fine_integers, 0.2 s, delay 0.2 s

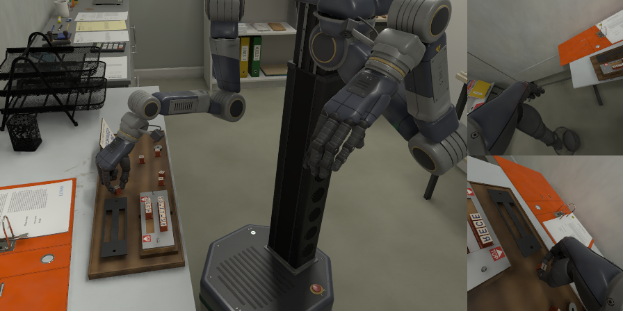R 498 -120 777, 0 0 -100, 100 8 0, 3, tips 15 34 125, 15 61 126, 7 43 74, -10 40 66, -21 39 60. L 322 430 1111, 0 0 -100, -100 0 0, 96, tips 15 12 123, 21 -106 124, 4 -106 125, -13 -107 122, -28 -104 102. Base. Camera 810 773 1461, -53 -66 -54, -79 61 4
49838,-12041,77703,-21293,-23066,-13,281,1466,3412,12450,1543,6071,12551,662,4315,7400,-978,4005,6582,-2147,3934,5976,32163,42953,111121,22194,-22186,0,9600,1502,1200,12308,2111,-10567,12423,399,-10621,12530,-1255,-10690,12154,-2815,-10437,10222,0,0,0

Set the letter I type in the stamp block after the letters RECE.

49792,-12020,77887,-21297,-23064,-16,0,1559,3938,12275,1645,5533,12374,662,4318,7103,-978,4005,6282,-2147,3934,5776,32168,42945,111122,22187,-22177,4,9600,1502,1200,12308,2111,-10567,12423,399,-10621,12530,-1255,-10690,12154,-2815,-10437,10222,3,2,-1
